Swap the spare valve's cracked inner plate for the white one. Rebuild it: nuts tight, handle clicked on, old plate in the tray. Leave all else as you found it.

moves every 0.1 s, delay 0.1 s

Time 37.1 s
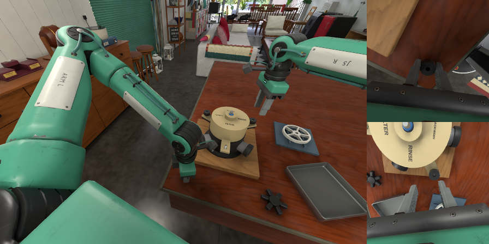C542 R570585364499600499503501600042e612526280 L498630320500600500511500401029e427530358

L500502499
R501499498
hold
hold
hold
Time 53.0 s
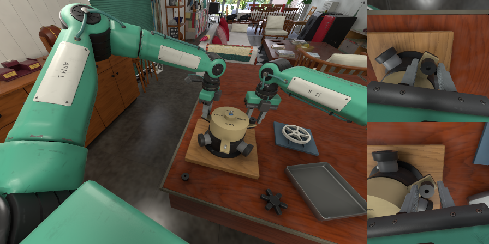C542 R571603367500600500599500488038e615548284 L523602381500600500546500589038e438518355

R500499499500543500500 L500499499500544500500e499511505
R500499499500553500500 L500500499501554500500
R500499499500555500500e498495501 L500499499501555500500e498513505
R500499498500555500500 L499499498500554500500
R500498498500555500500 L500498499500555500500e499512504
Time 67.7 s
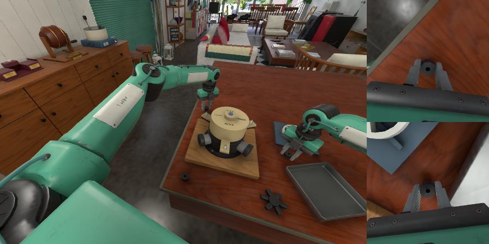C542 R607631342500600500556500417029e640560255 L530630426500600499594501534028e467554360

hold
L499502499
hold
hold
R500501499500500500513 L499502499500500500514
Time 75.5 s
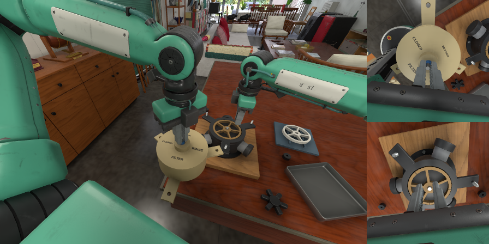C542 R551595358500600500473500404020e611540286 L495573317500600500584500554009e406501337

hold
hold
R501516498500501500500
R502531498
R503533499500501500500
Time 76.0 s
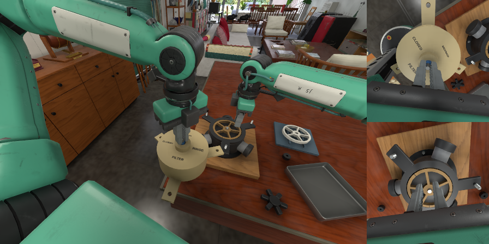C542 R551600358500600500472500404020e611542286 L496573316500600500584500554009e407501337

R501524499
R500512498
hold
hold
hold
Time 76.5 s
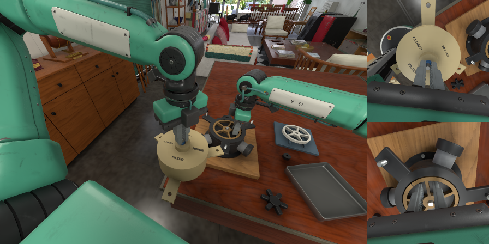C542 R551608358500600500471500404020e612547287 L496573316500600500584500554009e407501337

R501499499500500500480
hold
hold
hold
R500497498
R500487498
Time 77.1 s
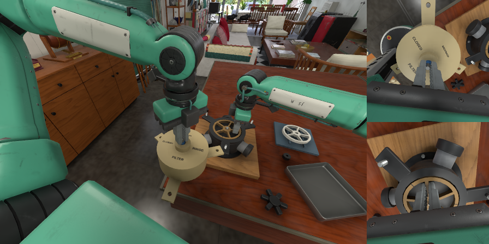C542 R551608358500600500471500404005e612547287 L496573316500600500584500554009e407501337

R501475498
R508464493
R518459487
R534468477e526483475
R548483468
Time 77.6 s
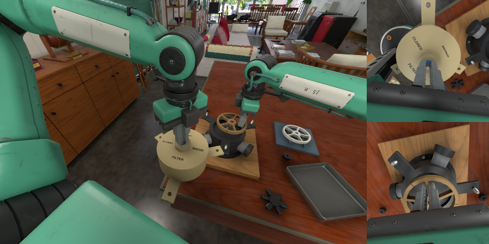C542 R555595355501600500471500404005e615541283 L496573316500600500584500554009e407501337

R554495463
R555501463
R555505463
R555508463
R554511464e530509451
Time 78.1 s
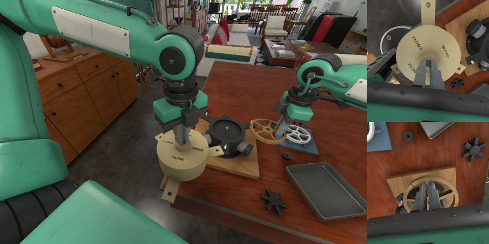C542 R582591337500600500471500404005e636540260 L496573317500600500584500554009e407501337

R553513465e526508450
R552516465
R551520465
R549524467
R546528470
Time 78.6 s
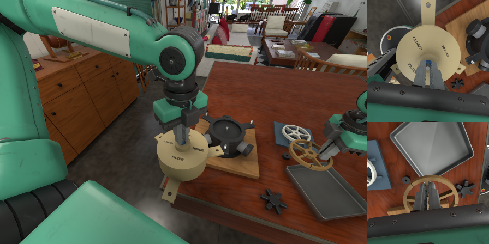C542 R611600318500600500471500404005e649547233 L496573317500600500584500554009e407501337

R538531475
R528533480
R516530488e502510488
R508523494e501504494
R502512498e500502500
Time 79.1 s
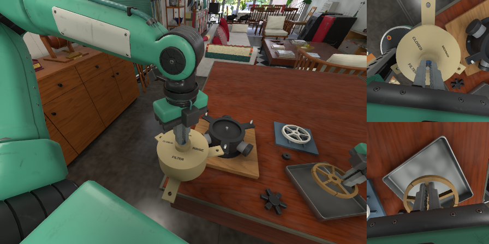C542 R630617306500600500471500404005e653555216 L496573317500600500584500554009e406501337

Re500502502
R499498499501500500500
R499499499
hold
hold
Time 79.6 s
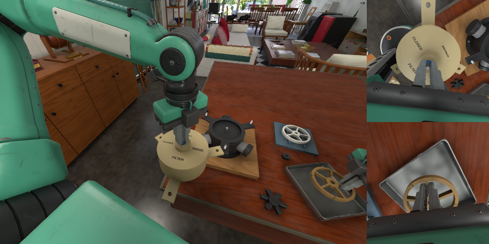C542 R631621306500600500471500404005e653556215 L496573317500600500584500554009e407501337

hold
R499498500
R498498501
hold
R499498499
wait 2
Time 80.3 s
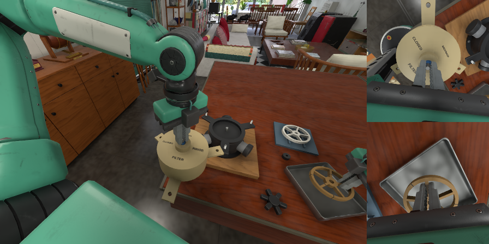C542 R630621306500600500471500404005e653556216 L496573317500600500584500554009e407501337

R498514499
R496528498
R497528498
R499519499
R499509499
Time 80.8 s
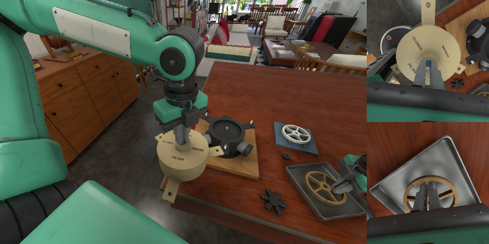C542 R629630306500600500471500404005e653559216 L496573317500600500584500554009e407501337

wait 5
R499500499
hold
hold
R500500499500500500515
hold
hold
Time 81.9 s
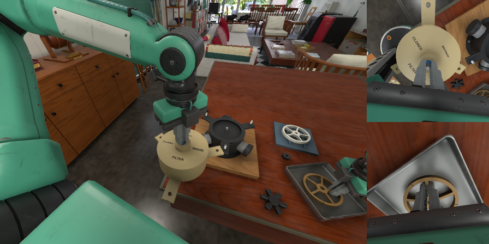C542 R630633306500600500471500404009e653560217 L496573317500600500584500554009e407501337

hold
R499490499
R499474499
R501466511500501500500
R505468530500502500500e496488528
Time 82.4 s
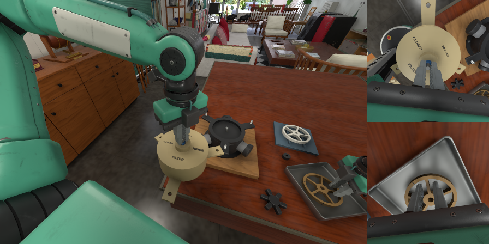C542 R630628306500600500471500404020e653559216 L496573317500600500584500554009e406501337

R508477547500503500500e492490544
R509487556500503500500e488492551
R510494558500502500500
R510496559500502499500
R510499558501503499500 L499497498
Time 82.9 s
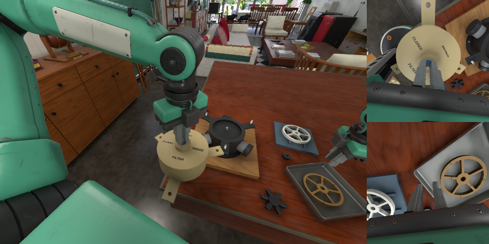C542 R634618330500600500467500406020e648554238 L496573317500600500584500554009e407501337

R510502558501503500500
R510503553
R508503547501502499500
R507503538
R505502528501501499500
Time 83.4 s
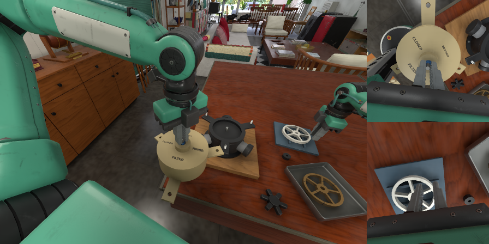C542 R640619360499600500463499407020e633557267 L496573316500600500584500554009e407501337

R504501517
hold
R501500499
hold
hold
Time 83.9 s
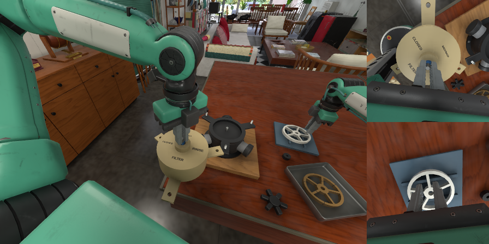C542 R642619369500600500462500408020e624558276 L495573316500600500584500554009e407501337

hold
hold
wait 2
R499509497
R499518497
R499519497
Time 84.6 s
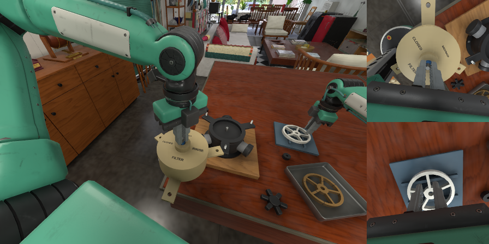C542 R642621369500600500462501407020e625559276 L496573316500600500584500554009e407501337

R500514498
R500507498
hold
R499499499
hold
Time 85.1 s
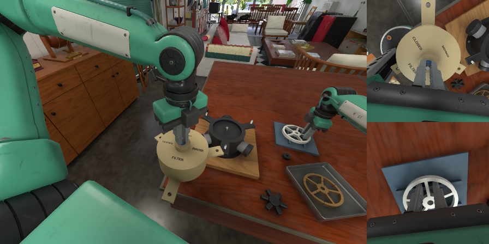C542 R642628368500600500462500407020e625562276 L495573316500600500584500554009e407501337

R499499499500500500480
hold
hold
hold
R500497498
R500488498
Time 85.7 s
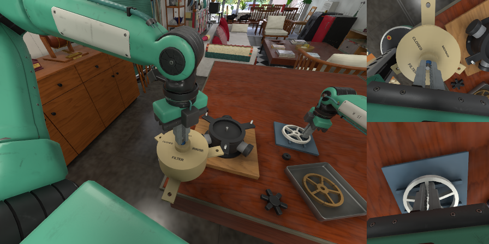C542 R642628369500600500462500407005e624562276 L495573316500600500584500554009e407501337

R498477498
R492465497500499500500
R484457496
R471456495500499500500
R459459494500498500500
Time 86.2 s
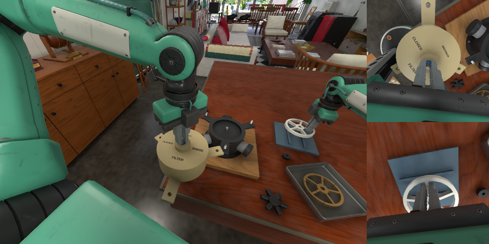C542 R638614368501600500463501407005e626555274 L495573316500600500584500554009e406501337

R451466492
R446472491499499501500
R442478492499498501500e494486503
R441482492
R441485492500498501500
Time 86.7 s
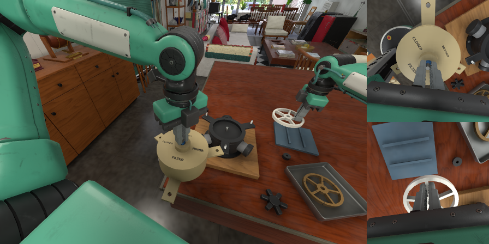C542 R612598365501600500466500406005e627545272 L495573316500600500584500554009e406501337

R440488491500498501500
R440491491
R440493491500498500500
R440495491
R442497492
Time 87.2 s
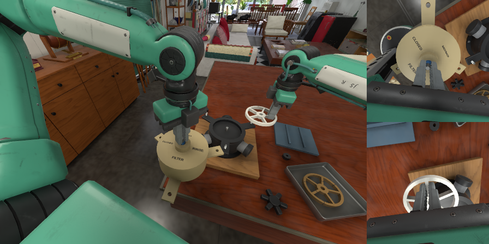C542 R580592361501600500469500405005e621541277 L496573316500600500584500554009e407501337

R449500493500499501500
R457502493500498501500
R468505494
R478506495
R489504497
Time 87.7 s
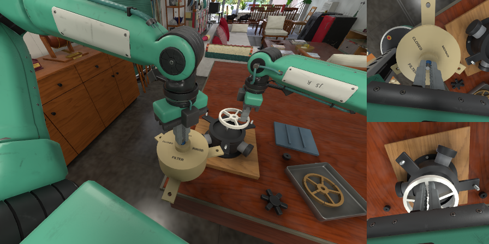C542 R554593358500600500471500404005e612540285 L496573316500600500584500554009e407501337

hold
hold
hold
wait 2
R501498498
hold
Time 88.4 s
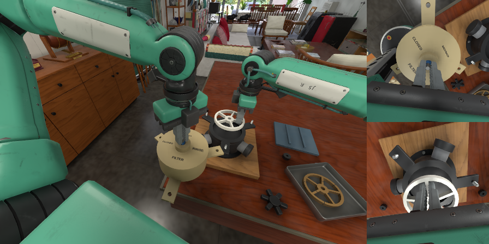C542 R551594358500600500471500404005e611541286 L496573316500600500584500554009e407501337

hold
hold
R501513498500499500500e500505501
R501527498
R501528499
R501520499
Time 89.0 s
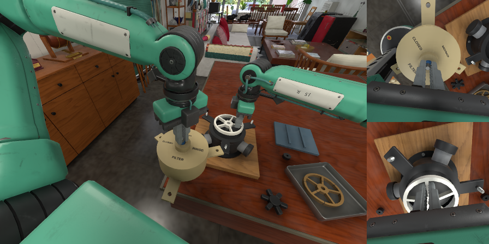C542 R551602358500600500472500404005e612543286 L496573316500600500584500554009e407501337

R500516498
R500512498
R500506498
hold
hold
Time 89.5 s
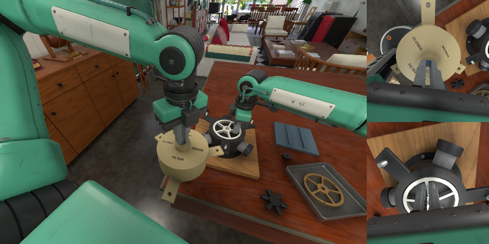C542 R551608358500600500472500404005e612547286 L496573316500600500584500554009e407501337

R500500499500500500515
hold
hold
hold
R501490498
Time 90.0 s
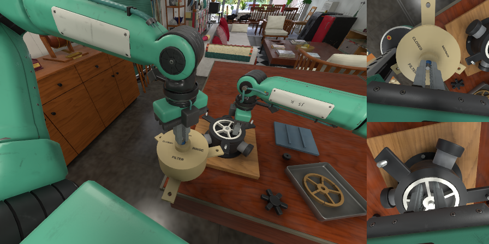C542 R551609358500600500471500404020e612548287 L496573316500600500584500554009e407501337

R501475498500498500500
R508464496501494500500
R522462492501489500500
R537471487500485500500 L507497503
R550485485500483500500 L518497514
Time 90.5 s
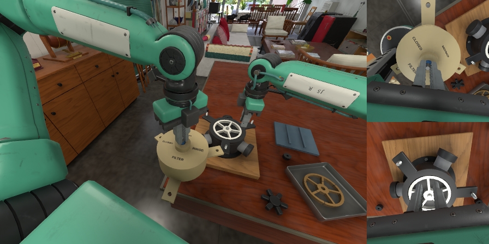C542 R558594356500600501483501401020e615542283 L496573317500600500584500554009e407501337

R557499484500482500500 L527498524
R558508483500482500500e531507470 L533498530
R555514483500483500500 L535498532
R553518483500483499500 L535497532e534500510
R549525484500483499500 L535497532e535501509
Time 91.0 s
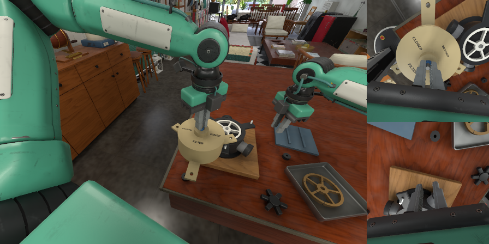C542 R587597347500600501517501401020e631544267 L512573332500600500584500554009e419502342

R544531486500483500500 L536497533e535504510
R536535489500485500500 L536498533e536506510
R525537492500487499500 L535498533e536507508
R515533495500489499500 L533497531e535508507
R506526498500491500500 L529497528e533508506
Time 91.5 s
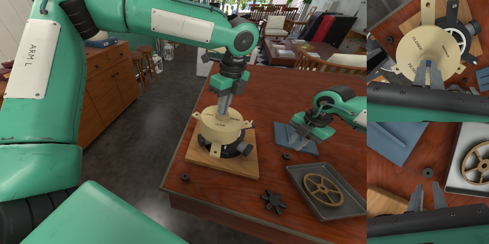C542 R607616341500600500544500410020e641553254 L531574350499600500584501554009e437503347

R502516499500495500500 L524497522e528507504
R499506498500498500500 L518497517e522507503
L511497510e516505502
R499498499 L504496504
hold
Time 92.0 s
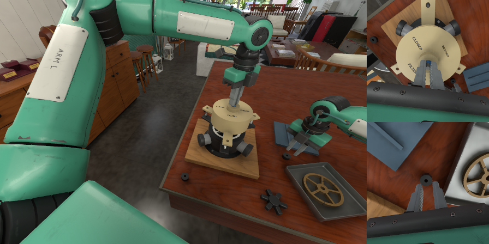C542 R608622341500600500550500414020e641557254 L542574360500600500584500554009e450506348

hold
hold
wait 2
R498499499 L498496499
hold
R498499500
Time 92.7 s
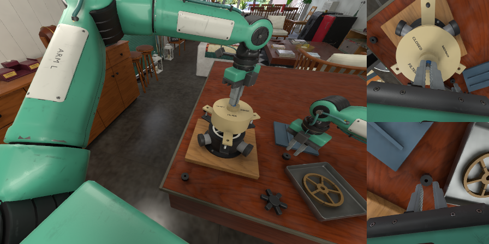C542 R608622341500600500550500413020e641557254 L541573361500600500584500554009e450506348

hold
hold
R499498499500500500522
hold
hold
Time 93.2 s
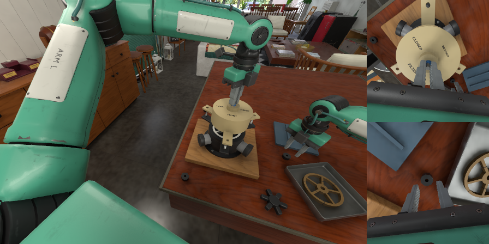C542 R608622341500600500550500413042e641557254 L541573361500600500584500554009e450506348

hold
R499501499 L499499499
R499513500 L499505499
R498525501 L499511499
R498527501 L499512499
R499520500 L499510499
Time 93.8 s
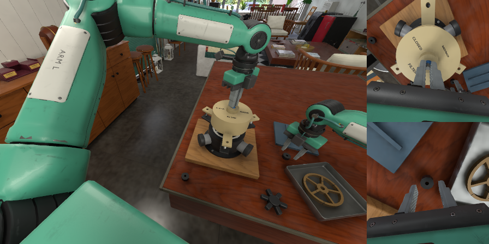C542 R607627342499600500550500413042e641560255 L542577361500600500584500554009e450508349

R500509499 L499508499
L499508499
L499508499
R499499499 L499507499e504503502
L499503498e504502501
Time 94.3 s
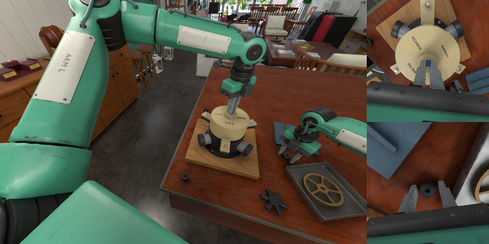C542 R607633342499600500550500413042e640563255 L541583361500600500584500554009e450511351

Le503501500
hold
hold
R499499499500500500460 L499501500500500500533
R499499499501500499460
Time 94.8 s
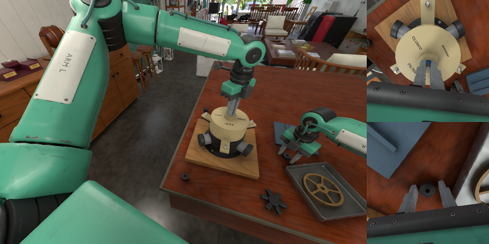C542 R607633342500600500550500413042e640563255 L542584361500600500584500554009e451510351

R500499499501500499470 L499500499
R500499500500500500500
R499497500 L499496500
R499488499 L498483503500499500500
R499476499500499500500 L497471509500498500500
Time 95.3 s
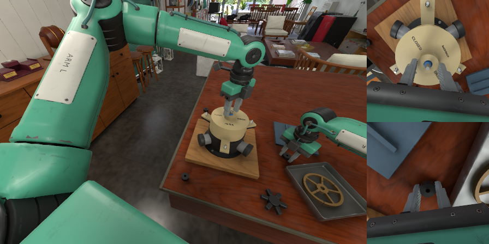C542 R607633342500600500550500413029e640563255 L542584361500600500584500554042e451511351

R497463500500493500500 L494479528500496500500
R493454502500485500500 L491497548500495500500e502511506
R484449509500478500500 L489515558500494500500e505518509
R475448515500474500500 L489524557500494500500e507523511
R467452520500473499500 L489530555500493500500e510527512
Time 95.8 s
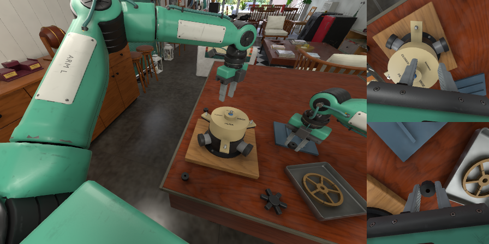C542 R604613344499600501567501426029e639554257 L539579380500600500579500561042e450513352

R461457523500473499500 L490532553501493500500e513530512
R457464525500474500500 L490536551501494500500e516532511
R455469527500474500500 L491539549501494500500e519535510
R459476525500477500500 L492542545501494500500e520538508
R464482522501480500500 L492544542501494500500e525541507
